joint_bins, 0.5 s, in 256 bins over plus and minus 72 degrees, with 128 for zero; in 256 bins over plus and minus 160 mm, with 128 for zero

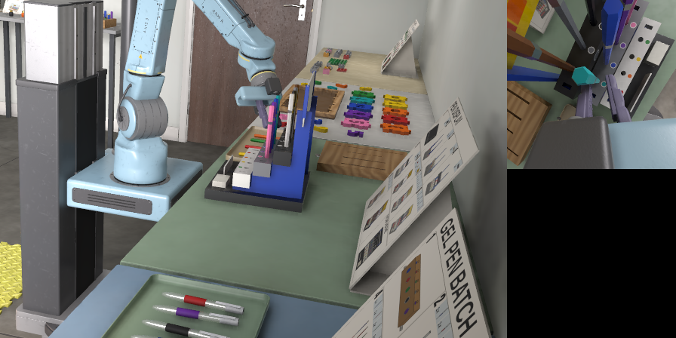R joints 39 2 27 130 -74 35 85, 452 -171 142, 42 -54 -73, -79 -62 1, 19. Torso joints 331. Base. Camera 667 -1573 494, -17 93 -31, 97 21 9

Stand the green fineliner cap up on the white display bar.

128 128 128 127 129 129 127 69 128 128 128 128
